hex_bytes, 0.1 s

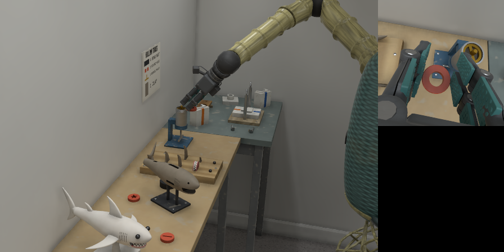R 21 595 1771, -59 76 26, 40 -1 92, 39. Camera 808, 1 37 93, 100 -3 0

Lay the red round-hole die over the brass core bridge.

8428658327E9811803BBB
